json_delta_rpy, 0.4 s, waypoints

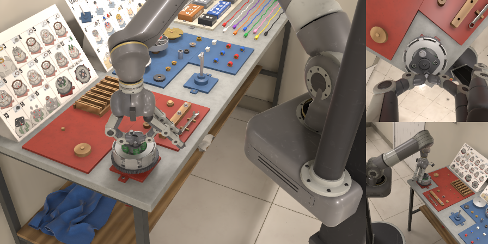R 425 293 110, 0 0 -100, -48 -88 0, 2, tips 0 -15 158, 30 115 165, 0 11 161, -30 119 162. Base. Camera -366 689 862, 65 -45 -61, -57 -82 1

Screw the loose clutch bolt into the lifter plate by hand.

{"arm": {"position": {"x": -0.2, "y": -0.4, "z": -0.6}, "rotation": {"roll": 0.0, "pitch": 0.0, "yaw": -0.1}, "grip": 0.09, "thumb": {"thumb_x": 0.0, "thumb_y": -3.5, "thumb_z": 0.0}, "index": {"index_x": 0.0, "index_y": 5.9, "index_z": -4.9}, "middle": {"middle_x": 0.0, "middle_y": 6.5, "middle_z": -1.2}, "ring": {"ring_x": 0.0, "ring_y": 5.7, "ring_z": -4.8}}}
